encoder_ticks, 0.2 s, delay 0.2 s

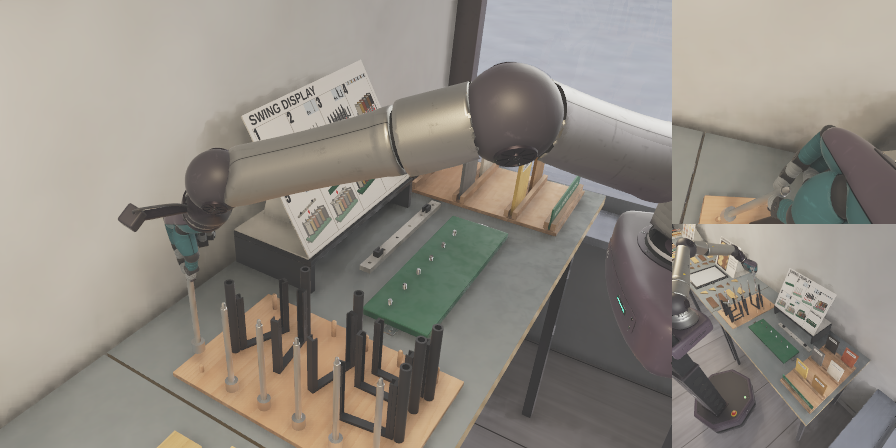R joints -31 69 -41 54 3 44 65, 765 73 216, 3 -3 -100, 69 -72 4, 0, tips 15 35 124, 16 55 125, 6 45 63, -10 42 57, -22 42 51. Torso joints 830. Base. Camera 393 773 773, 17 -83 -53, -98 -21 1
1695,2828,1583,2663,2082,2554,2782,0,15,35,124,16,55,125,6,45,63,-10,42,57,-22,42,51,830,0,0,2048

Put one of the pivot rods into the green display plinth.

1689,2677,1571,2750,2062,2587,2701,0,16,49,119,18,42,121,6,45,63,-10,42,56,-21,41,52,830,0,0,2048
